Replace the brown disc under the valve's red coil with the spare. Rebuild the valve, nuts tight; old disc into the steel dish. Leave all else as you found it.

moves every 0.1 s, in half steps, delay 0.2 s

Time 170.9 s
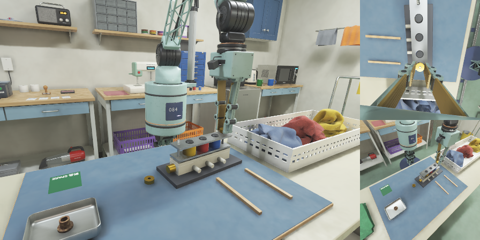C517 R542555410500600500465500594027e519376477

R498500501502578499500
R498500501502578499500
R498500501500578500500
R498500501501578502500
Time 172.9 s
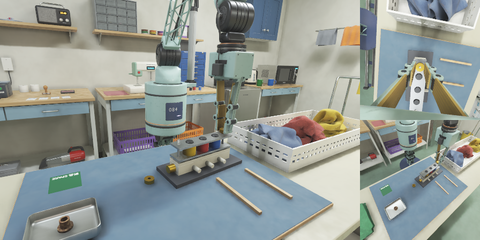C517 R542555410500600500539500408027e519376477

R500500500502578499500
R500500500500578500500
R501500502500578500500
R501500502499578498500
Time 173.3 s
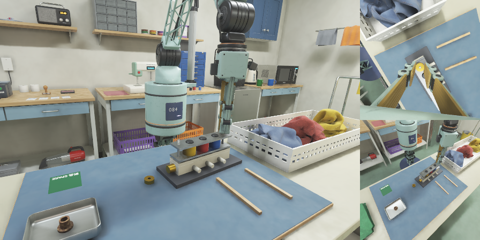C517 R542555410500600500488500401027e519376477

R500500500499578498500
R500500500502578499500
R500500500502560499500
R500500500500528500500
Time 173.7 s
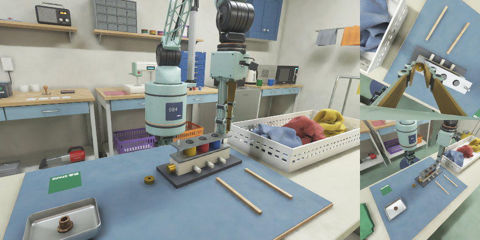C517 R542555410500600500428500431027e519376477

hold
hold
R500500500500496500509
R500500500500488500500
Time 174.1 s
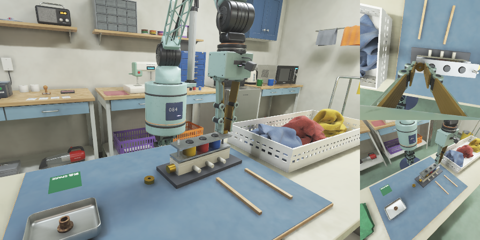C517 R542555410500600500415500447027e519376477

R500500500500462500500
R500500500500434500500
R500500500500420500500
R500500500500420500500
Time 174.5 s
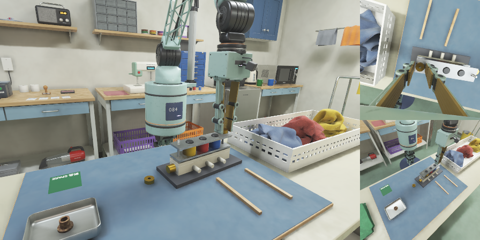C517 R542555410500600500424500436036e519376477

R500500500500420500500
R500500500500420500500
R500500500500420500500
R500500500500420500500
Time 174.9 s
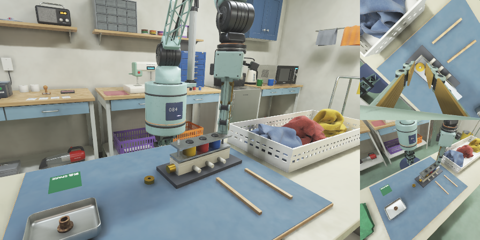C517 R542555410500600500475500403036e519376477

R500500500500420500500
R500500500500420500500
R500500500500420500500
R500500500500422500500
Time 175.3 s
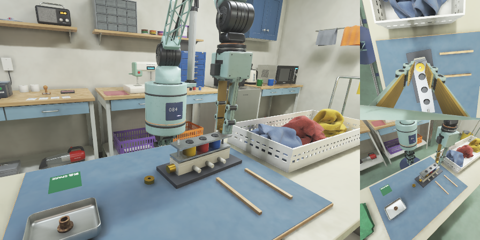C517 R542555410500600500543500410036e519376477

R500500500500422500500
R500500500500420500500
R500500500500420500500
R500500500500420500500
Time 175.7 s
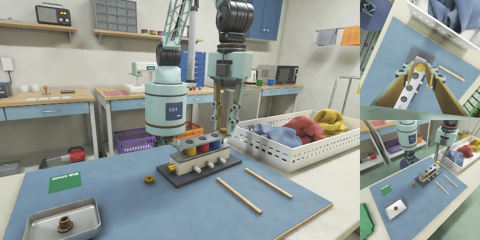C517 R542555410500600500583500444036e519376477

R500500500500420500500
R500500500500420500500
R500500500500420500500
R500500500500420500500
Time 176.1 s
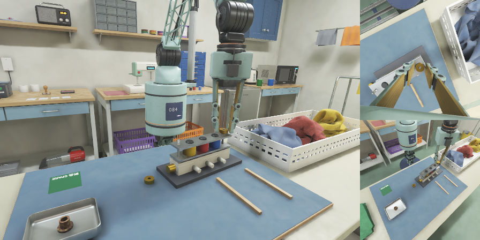C517 R542555410500600500599500510036e519376477

R500500500500420500500
R500500500500422500500
R500500500498422501500
R500500500498420501500
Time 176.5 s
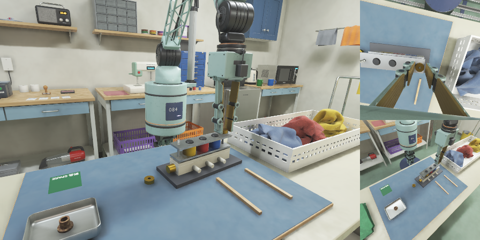C517 R542555410500600500580499560036e519376477

R500500500500420500500
R500500500500420500500
R500500500500420500500
R500500500500420500500
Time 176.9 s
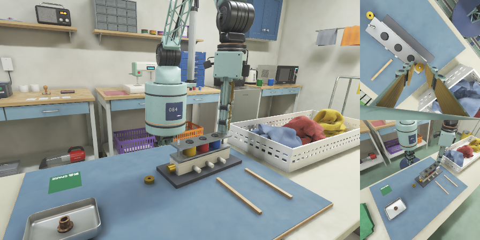C517 R542555410500600500523500597036e519376477

R499500498500420500500
R500500500500420500500
R500500500500422500500
R500500500500420500500
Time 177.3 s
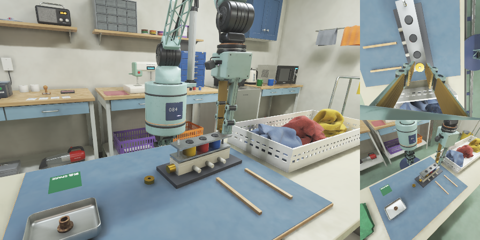C517 R542555410500600500469500595036e519376477

R500500500500420500500
R500500500500420500500
R500500500500424500488
R500500500500450500500
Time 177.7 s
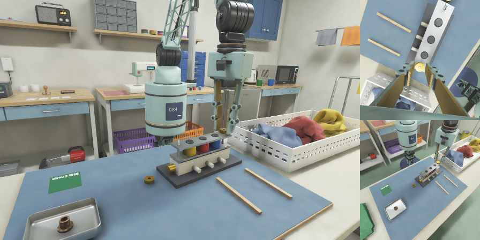C517 R542555410500600500420500560036e519376477

R500500500500478500500
R500500500500492500500
R500500500
R500500500500528500500
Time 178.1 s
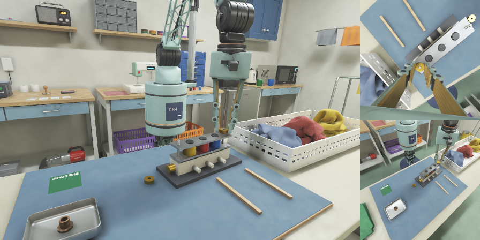C517 R542555410500600500403500524027e519376477

R500500500500560500500
R500500500500576500500
R500500500500580500500
R500500500500578500500
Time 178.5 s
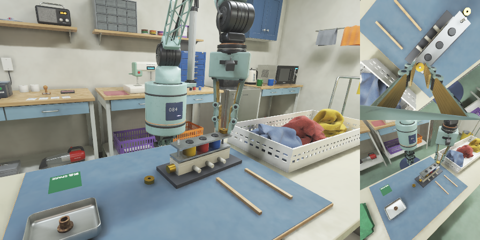C517 R542555410500600500410500544027e519376477

R500500500500578500500
R500500500500578500500
R500500500500578500500
R498500501500578500500
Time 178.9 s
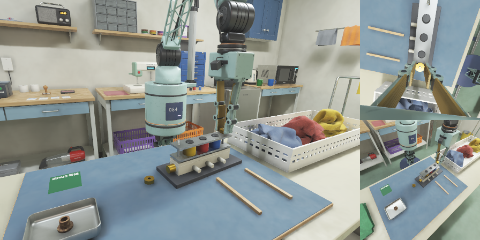C517 R542555410500600500458500591027e519376477

R498500501500578500500
R498500501500578500500
R498500501500578500500
R498500501500578500500
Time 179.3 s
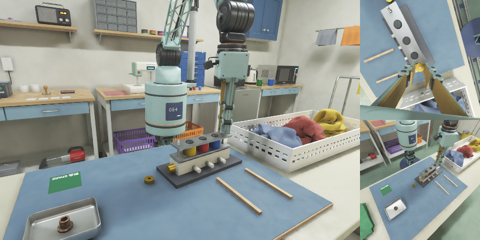C517 R542555410500600500517500599027e519376477

R498500501500580500500
R498500501500578500500
R498500501500578500500
R498500501500578500500
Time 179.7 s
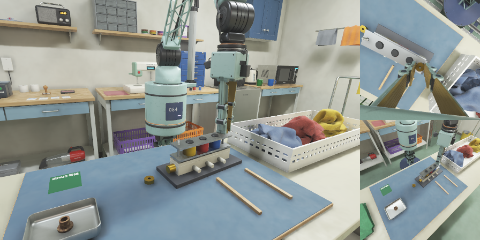C517 R542555410500600500564500576027e519376477

R498500501502578499500
R500500503502578499500
R500500503500578500500
R500500503501578502500
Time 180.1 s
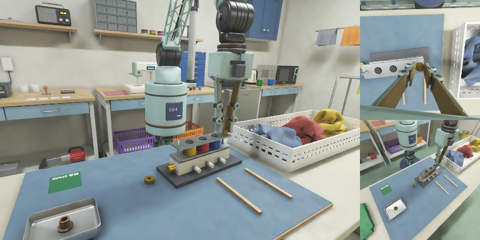C517 R542555410501600500598500519027e519376477

R498500501503578500500
R501500502502578499500
R500500503500578500500
R501500502500578500500
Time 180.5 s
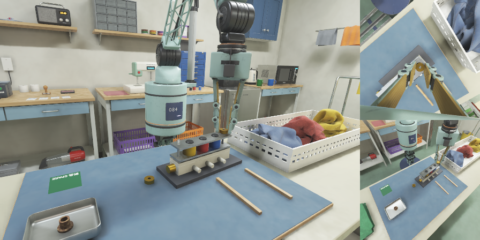C517 R542555410500600500592500460027e519376476

R501500502500578500500
R501500502502578499500
R501500502502578499500
R500500500500578500500
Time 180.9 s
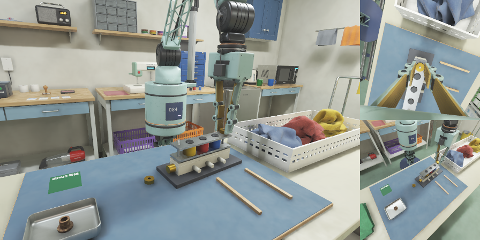C517 R542555410500600500559500419027e519376477

R501500502500578500500
R501500502500578500500
R501500502500578500500
R500500500499578498500
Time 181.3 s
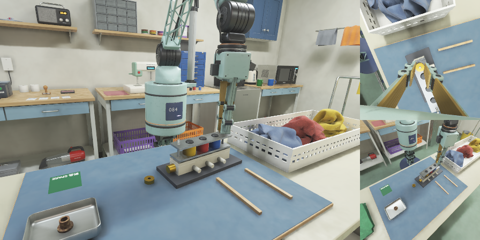C517 R542555410500600500502500400027e519376477

R500500500500578497500
R500500500502578499500
R500500500500576500500
R501500502500558500500
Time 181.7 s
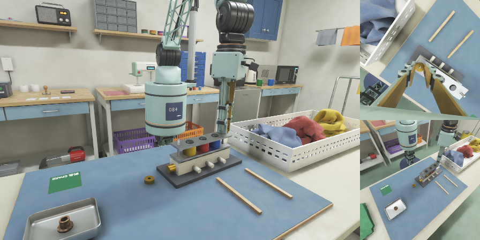C517 R542555410500600500445500417027e519376477

R500500500500528500500
hold
R500500500500500500500
hold
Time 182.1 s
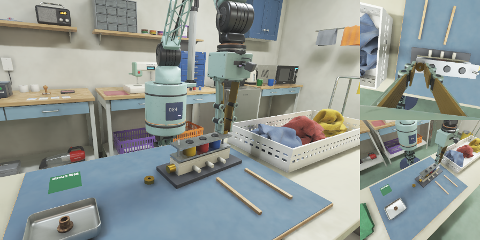C517 R542555410500600500416500446027e519376477

hold
R500500500500496500509
R500500500500488500500
R500500500500462500500
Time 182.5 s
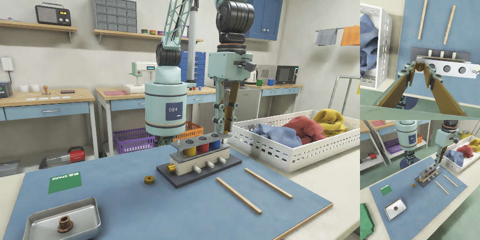C517 R542555410500600500416500446027e519376477

R500500500500434500500
R500500500500422500500
R500500500500420500500
R500500500500420500500
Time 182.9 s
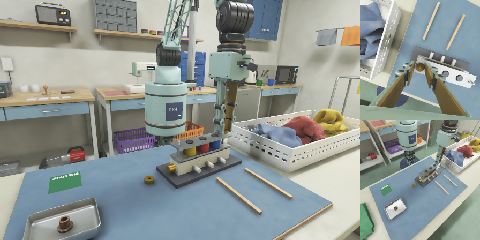C517 R542555410500600500434500425036e519376477

R500500500500420500500
R500500500500420500500
R500500500500420500500
R500500500500422500500
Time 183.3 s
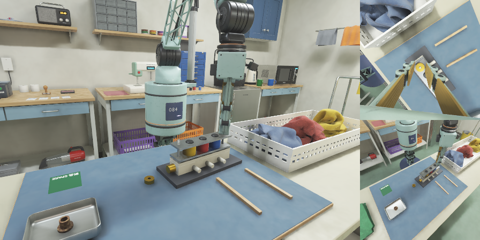C517 R542555410500600500490500401036e519376477

R500500500500422500500
R500500500500420500500
R500500500500420500500
R500500500500420500500
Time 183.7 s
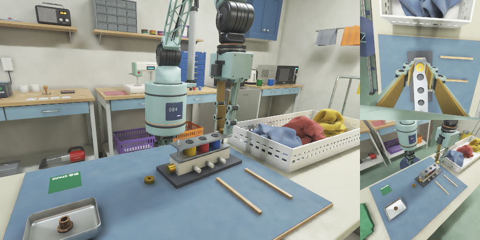C517 R542555410500600500556500417036e519376477

R500500500500420500500
R500500500500422500500
R500500500500422500500
R500500500500420500500
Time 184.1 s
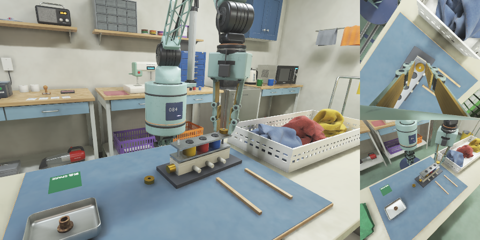C517 R542555410500600500591500458036e519376477

R500500500500420500500
R500500500500420500500
R500500500500422500500
R500500500500422500500
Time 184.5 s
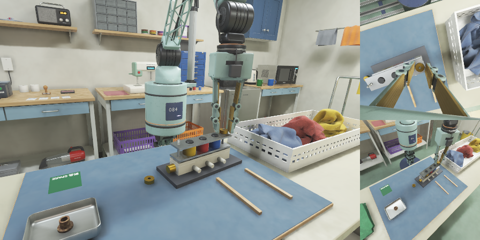C517 R542555410500600500597500525036e519376476

R500500500500420500500
R500500500498420501500
R500500500498420501500
R500498500500426500488
